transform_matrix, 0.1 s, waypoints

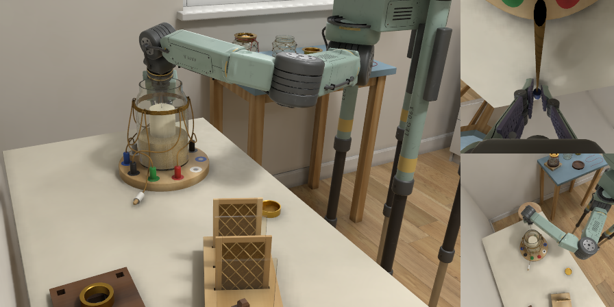R 679 -165 35, -7 -32 -95, 98 -22 0, 13. Base. Camera 965 988 522, -35 -83 -44, -93 38 2
matrix: 0.205 0.977 -0.067 0.679 0.924 -0.215 -0.317 -0.165 -0.324 0.003 -0.946 0.035; gripper: 0.013
base: 0.000 0.000 0.000

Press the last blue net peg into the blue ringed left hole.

matrix: 0.213 0.976 -0.034 0.660 0.961 -0.216 -0.171 -0.138 -0.175 0.004 -0.985 0.053; gripper: 0.007
base: 0.000 -0.001 0.000
